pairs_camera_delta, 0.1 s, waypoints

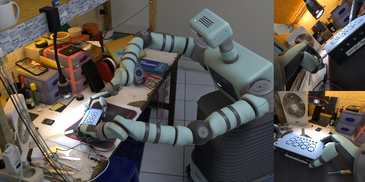R -181 100 1221, -16 99 -5, -96 -15 24, 67, tips 10 -1 105, 19 81 107, 5 76 106. L -213 186 1096, -42 63 65, 87 48 10, 0, tips 15 -33 90, 16 -45 92, 5 -38 53. Camera 780, -2 -84 -55

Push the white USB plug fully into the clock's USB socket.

R: position x=+0 y=+7 z=+4 rotation rx=+0.1 ry=+0.6 rz=-0.9 grip=-14 thumb thumb_x=+1 thumb_y=+46 thumb_z=-5 index index_x=-3 index_y=-29 index_z=+0 middle middle_x=+0 middle_y=-11 middle_z=-2 | L: position x=+0 y=-2 z=+4 rotation rx=+0.4 ry=+0.0 rz=-0.1 thumb thumb_x=+1 thumb_y=-4 thumb_z=-1 index index_x=+1 index_y=+5 index_z=-3 middle middle_x=+0 middle_y=+0 middle_z=+0
